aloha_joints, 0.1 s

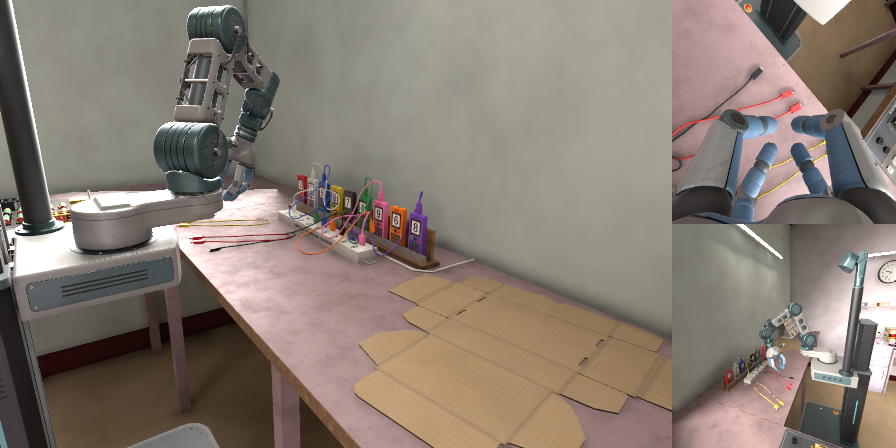R joints -1 -34 18 115 -36 61 -27, 373 247 133, -41 6 -91, 0 100 6, 32, tips 0 -25 157, 26 0 158, 0 26 157, -26 0 158. Torso joints 578. Base. Camera -42 -921 416, 54 79 -30, 83 -56 1
[-0.013, -0.594, 0.313, 2.001, -0.625, 1.068, -0.464, 0.20, 0.000, -0.025, 0.157, 0.026, 0.000, 0.158, 0.000, 0.026, 0.157, -0.026, 0.000, 0.158, 0.578, 0.000, 0.000, 0.000]

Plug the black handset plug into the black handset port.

[0.066, -0.742, 0.345, 1.978, -0.685, 1.063, -0.641, 0.20, 0.000, -0.026, 0.158, 0.026, 0.000, 0.158, 0.000, 0.026, 0.158, -0.026, 0.000, 0.157, 0.579, 0.000, 0.000, 0.000]
